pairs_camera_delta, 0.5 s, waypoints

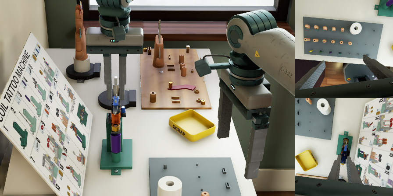R -77 -10 1200, -2 86 50, -100 0 -3, 19. L 180 108 992, -1 86 50, -26 -49 83, 128. Base. Camera 767, 1 -86 -50

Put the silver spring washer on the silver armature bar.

R: position x=+40 y=-65 z=+170 rotation rx=+10.6 ry=+2.8 rz=+14.9 | L: position x=+0 y=-1 z=+1 | base forward=+0 left=+0 turn_left=+0.0
